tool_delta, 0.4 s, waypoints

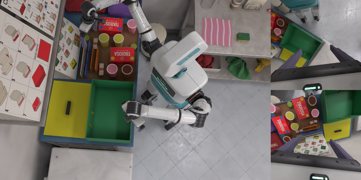R -242 1380 752, -12 99 -10, -41 -14 -90, 128. L 22 1341 240, 0 100 0, 60 0 -80, 128. Base. Camera 1836, 3 96 29, 100 -3 0

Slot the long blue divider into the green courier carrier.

R453440575502505564500 L500500500500500500500
